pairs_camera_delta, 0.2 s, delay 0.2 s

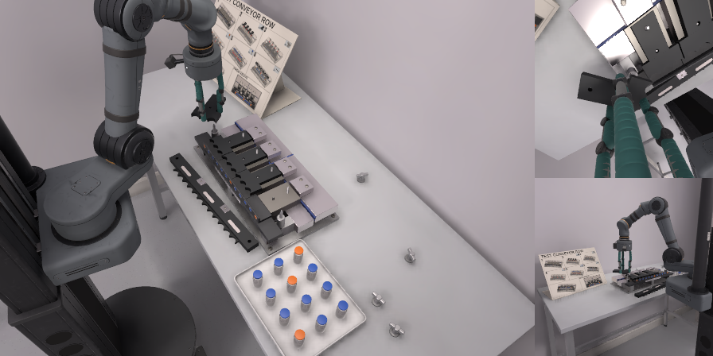R -175 -203 1213, -2 65 76, 64 59 -48, 52. Base. Camera 1746, 1 -66 -75

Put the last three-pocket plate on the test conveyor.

position x=+64 y=+70 z=-72 rotation rx=-1.3 ry=+10.5 rz=+11.8 grip=-9 | base forward=+0 left=+0 turn_left=+0.0
